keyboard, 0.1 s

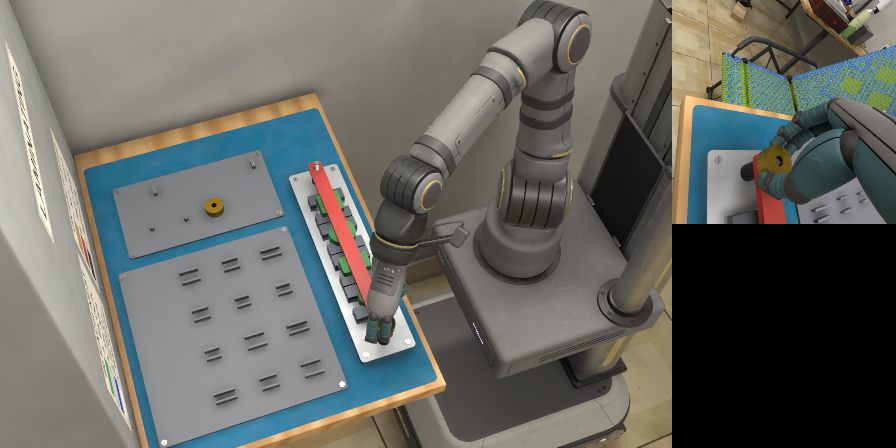R 67 1097 562, 1 100 2, -39 2 -92, 23, tips 13 22 104, 21 57 105, 6 58 104. Base. Camera 1980, 0 83 55, 100 0 0

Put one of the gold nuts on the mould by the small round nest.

> f1 s1 e8 x15
